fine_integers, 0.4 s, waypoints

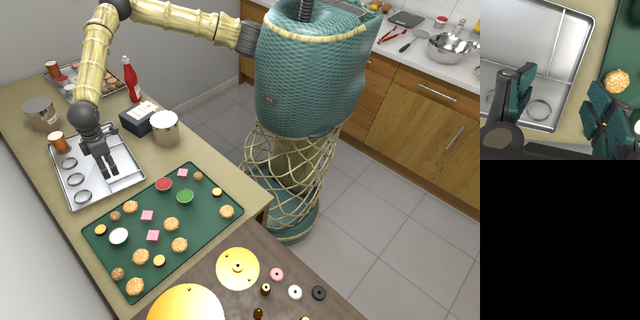R 780 -266 124, 1 0 -100, 22 98 0, 69. Base. Camera 978 536 938, -50 -44 -74, -68 73 2
78017,-26575,12381,3476,31172,48,6867,0,0,0

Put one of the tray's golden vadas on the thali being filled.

76668,-16805,12302,3472,31249,14,6867,-1,0,-2
